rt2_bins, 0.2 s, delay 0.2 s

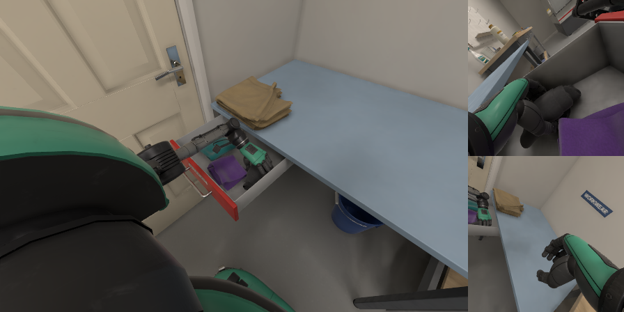R 411 -213 1112, 21 15 -97, 79 55 26, 30, tips 15 24 124, 21 69 125, 4 69 125, -13 70 122, -28 72 109. L 476 262 695, -3 -26 -96, 7 96 -26, 58, tips 15 -9 124, 21 -82 125, 4 -82 125, -12 -81 122, -27 -83 109. Base. Head 38 44. Camera 114 51 1302, 48 44 -76, 61 -79 -7

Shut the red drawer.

0 128 128 128 128 128 128 175 128 128 128 128 128 128 128 128 128 128 128 128 128 128 128 128 129 128 128 128 128 81 128 128 128 128 128 128 129 127 128 128 128 128 128 128 128 128 128 128 128 128
